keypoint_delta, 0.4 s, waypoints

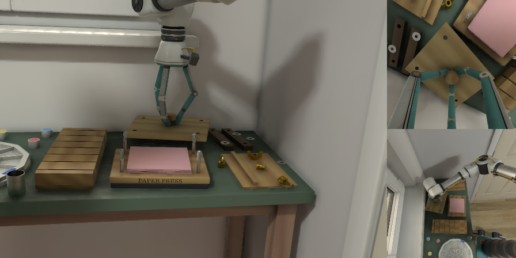R -43 316 1059, 0 100 0, -98 0 -18, 17, tips 0 -14 199, 13 7 199, -14 9 199. Base. Camera 380, 2 30 95, 100 -5 0

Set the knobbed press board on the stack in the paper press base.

R494449456484499499514499502t500512496i486491494m516490494 B500500500
